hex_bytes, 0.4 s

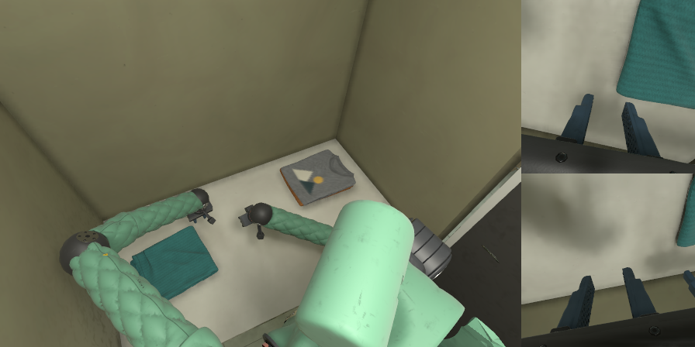R -87 1217 698, -32 85 42, -85 -6 -53, 36. L -308 1254 718, -16 98 14, -84 -6 -54, 36. Base. Camera 1404, -2 79 61, 100 2 0

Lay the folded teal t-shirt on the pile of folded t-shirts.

98CB6798B76D7FD841AC47F2887959755809827ABA800800800
